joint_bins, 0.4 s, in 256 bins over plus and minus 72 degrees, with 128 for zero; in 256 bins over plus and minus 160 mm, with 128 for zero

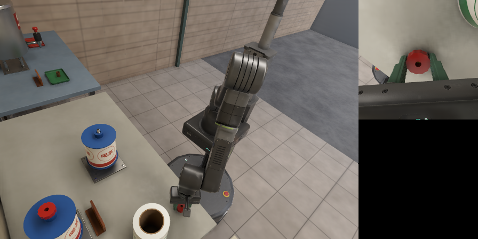R joints -30 51 97 1 33 163, 482 171 16, -1 0 -100, 73 -69 -1, 40. Torso joints 478. Base. Camera 858 360 855, -59 -44 -67, -69 71 14

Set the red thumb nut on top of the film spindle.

131 117 129 127 138 117 69 128 128 128 128
